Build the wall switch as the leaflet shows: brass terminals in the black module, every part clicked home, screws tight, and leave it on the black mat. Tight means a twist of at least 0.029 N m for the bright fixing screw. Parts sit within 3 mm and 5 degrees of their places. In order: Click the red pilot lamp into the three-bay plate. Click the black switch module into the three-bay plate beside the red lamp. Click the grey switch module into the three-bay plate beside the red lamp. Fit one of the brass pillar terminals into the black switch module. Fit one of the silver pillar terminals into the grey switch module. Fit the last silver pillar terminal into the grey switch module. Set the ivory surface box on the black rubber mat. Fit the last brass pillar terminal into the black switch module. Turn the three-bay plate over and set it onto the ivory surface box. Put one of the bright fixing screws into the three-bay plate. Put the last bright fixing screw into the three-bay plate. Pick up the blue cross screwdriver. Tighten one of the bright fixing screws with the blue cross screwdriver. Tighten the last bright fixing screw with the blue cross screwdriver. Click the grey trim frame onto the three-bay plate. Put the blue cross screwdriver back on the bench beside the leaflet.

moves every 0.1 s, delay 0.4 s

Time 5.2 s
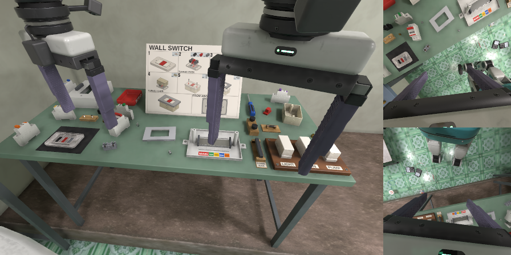C538 R525554300500600500411500545128e583498254 L442561334500600500589500455128e386501285 E527539

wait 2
L500500501501500500500
L501500503502501499500
L502501504504501499500e498500497
L503501506506502499500e498499495
L503500507507502499500e497500494
L504500509508503498500e496501493
L505500511510503497500e495501491
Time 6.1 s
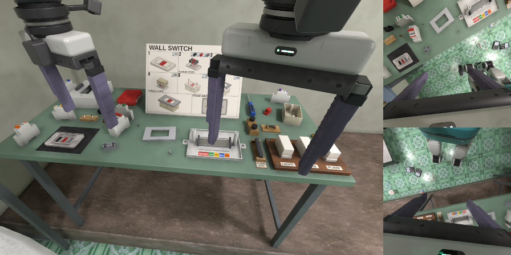C538 R525554300500600500411500545128e583498254 L442561335501600503589501455128e385501284 E527539

L506499511511504497500e494501490
L508497512512505497500e493502489
L511496513514506496500e493504489
L513494512515508496500e491505487
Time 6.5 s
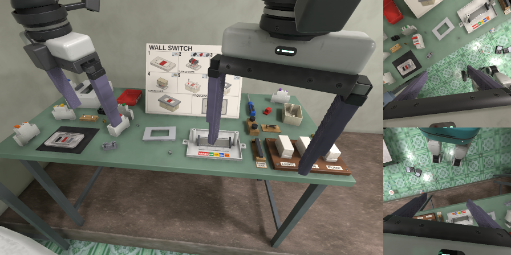C538 R525554300500600500411500545128e583498254 L444561339504599516587504451128e383501281 E527539

L515492511516509495500e491505486
L518490510517510494500e491506485
L521487508518511494500e491508485
L525485505519512494500e490510485
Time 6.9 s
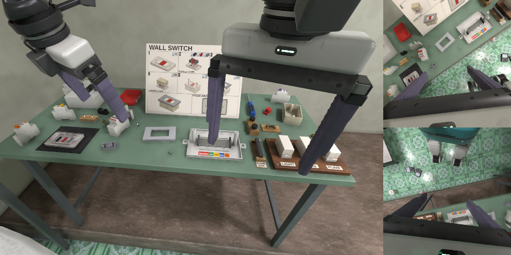C538 R525554300500600500411500545128e583498254 L449559345513592538582512443128e381502276 E527539

L529482501520514494500e490511485
L531478498522517494500e490513485
L530473499526520496500e490515485
L525468504531522502500e491516488
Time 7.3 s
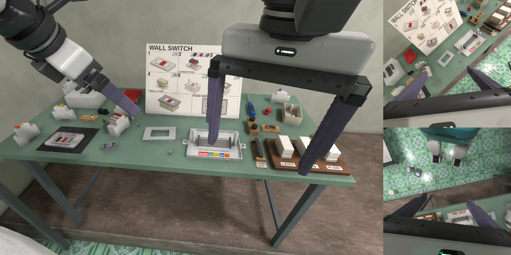C538 R525554300500600500411500545128e583498254 L458554348527579556574520436128e377505270 E527539

L517466511535521509500e493516493
L509467515536518514500e494515496
L505469516537516518500e494514498
L504471513539515520500e495513498
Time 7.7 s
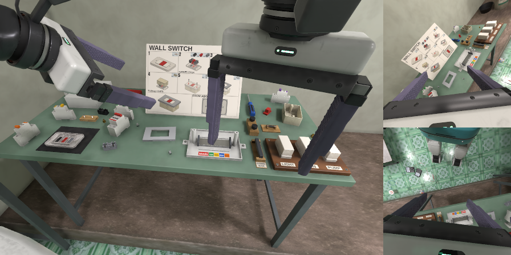C538 R525554300500600500411500545128e583498254 L471540349550548572550552430128e373512264 E527539

L505473508539514523500e495512498
L507476502539513525500e496514500
L509480498540513526500e496515501
L511486493541513527500e497515501
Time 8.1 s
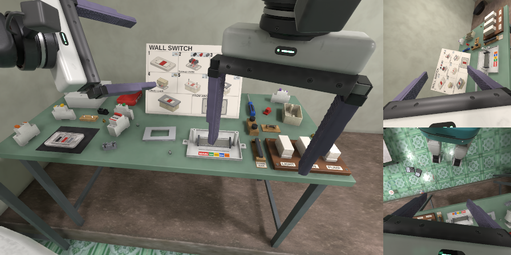C538 R525554300500600500411500545128e583498254 L473529354559523578520589459128e370518262 E527539

L513492488541512528500e497514501
L515498484541512528500
L517505481541512529500
L518511478541513529500
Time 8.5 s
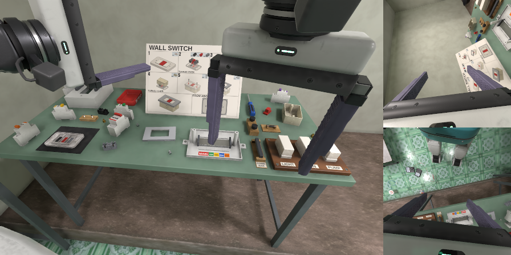C538 R525554300500600500411500545128e583498254 L478520353569502572478596518128e369523262 E527539

L521515473540516527500
L525519467539520526500
L526523462535524524500
L523527461528527522500e504512522
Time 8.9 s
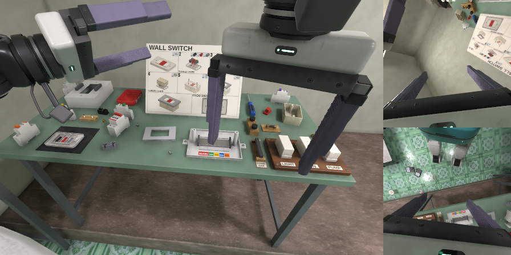C538 R525554300500600500411500545128e583498254 L486522344585495553453542578128e368529264 E527539

L516530463522526520500e506513524
L508534469518524520500e507510524
L501537474517523521500e507505523
L494540481516521522500e508503523
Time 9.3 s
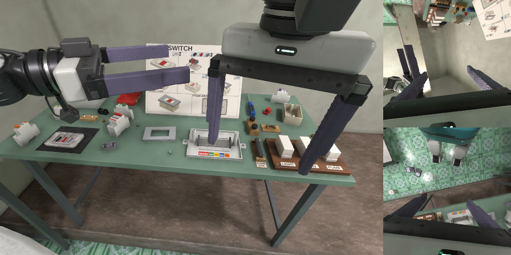C538 R525554300500600500411500545128e583498254 L496531329597506523478489597128e369535271 E527539

L488541488515519523500e508502522
L482540494514517524500e509501522
L477538500513515524500
L474535505511513523500
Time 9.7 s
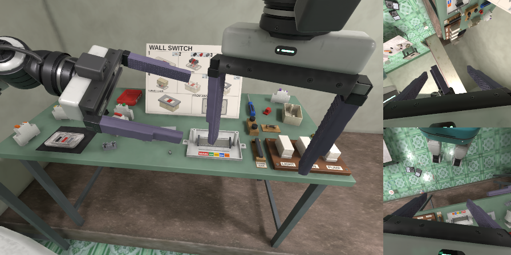C538 R525554300500600500411500545128e583498254 L496547318594535495519463591128e372538280 E527539

L472532509510511523500
L470528513509509523500e512496518
Re501498499 L469523516508507523500e511492517
L469519518507506522500
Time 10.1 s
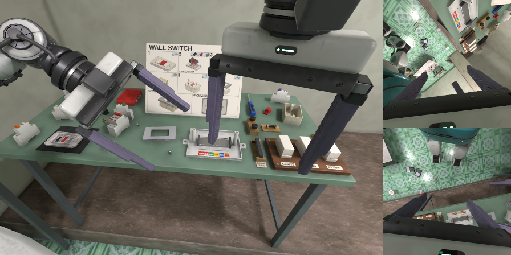C538 R525554300500600500411500545128e583498254 L485566318570570485556460573128e376538289 E527539

L470514519507504521500
L472511519506502520500
L474507518505501518500
L477503517505500517500e510491511
